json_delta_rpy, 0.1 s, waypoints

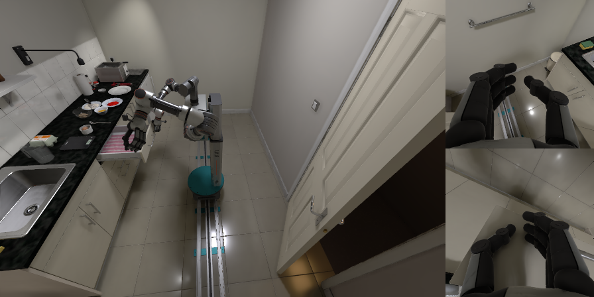R 510 -286 795, 39 0 -92, -45 87 -19, 13, tips 0 -16 145, 23 14 147, 0 14 147, -23 16 147. L 329 614 1353, 27 78 -56, 90 -41 -14, 13, tips 0 17 145, 23 -14 146, 0 -14 146, -23 -14 146. Base. Camera -35 1248 1910, -9 -73 -68, -99 10 3

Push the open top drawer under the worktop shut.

{"right": {"position": {"x": 80.6, "y": 2.0, "z": 0.0}, "rotation": {"roll": -0.1, "pitch": -8.1, "yaw": -0.2}, "thumb": {"thumb_x": 0.0, "thumb_y": 0.0, "thumb_z": 0.1}, "middle": {"middle_x": 0.0, "middle_y": 0.1, "middle_z": 0.0}, "ring": {"ring_x": 0.0, "ring_y": -1.5, "ring_z": -0.4}}, "left": {"position": {"x": -7.5, "y": 25.9, "z": -5.0}, "rotation": {"roll": 4.9, "pitch": -6.7, "yaw": 7.7}, "thumb": {"thumb_x": 0.0, "thumb_y": 0.0, "thumb_z": -0.5}, "index": {"index_x": 0.0, "index_y": 0.5, "index_z": -0.1}, "middle": {"middle_x": 0.0, "middle_y": 0.4, "middle_z": -0.1}, "ring": {"ring_x": 0.0, "ring_y": 0.4, "ring_z": -0.1}}}
